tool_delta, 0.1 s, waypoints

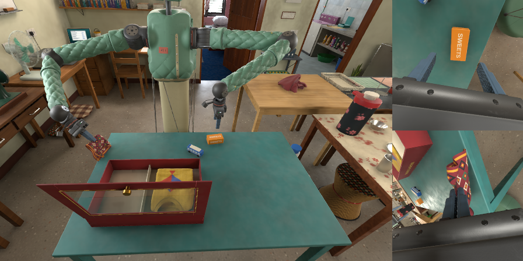R -562 717 776, 65 74 -16, -72 67 17, 2. L 141 652 886, 0 100 0, -5 0 100, 80. Base. Camera 813, 2 63 78, 100 -3 0

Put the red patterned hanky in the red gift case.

R501473475497504505498 L500500500500500500500 B500500500
